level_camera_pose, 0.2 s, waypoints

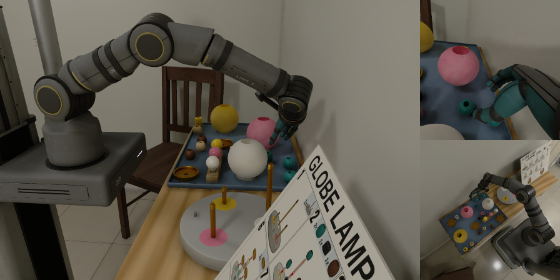R 182 321 794, -34 88 33, 71 0 71, 47, tips 12 9 104, 18 69 105, 3 69 105. Base. Camera 410, -1 38 93, 100 3 0
R545580449466588533571500571047t500500500i500500500m500500500 B500500500

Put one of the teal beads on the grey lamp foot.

R544585450466588533571500571047m500499500
